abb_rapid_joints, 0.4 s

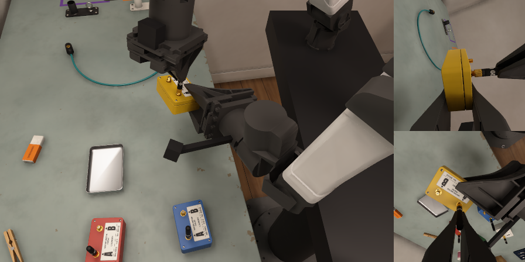R joints 35 29 63 74 84 -19, 397 -61 195, 14 22 -97, -82 57 1, 7. L joints 48 30 142 -75 74 -105, 385 -72 132, 43 -90 -13, -15 -21 97, 27. Camera 381 296 559, -2 -56 -83, -100 2 1
T_ROB_R: MoveAbsJ [35.0,29.0,62.9,74.4,84.2,-19.3], vmax, fine, tool0;
T_ROB_R: g_MoveTo 7.3;
T_ROB_L: MoveAbsJ [48.0,30.2,142.1,-74.7,73.7,-104.9], vmax, fine, tool0;
T_ROB_L: g_MoveTo 27.4;

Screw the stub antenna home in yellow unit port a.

T_ROB_R: MoveAbsJ [29.2,27.2,67.3,71.9,82.2,25.9], vmax, fine, tool0;
T_ROB_R: g_MoveTo 0.0;
T_ROB_L: MoveAbsJ [48.1,30.2,142.1,-74.1,73.1,-105.3], vmax, fine, tool0;
T_ROB_L: g_MoveTo 17.4;
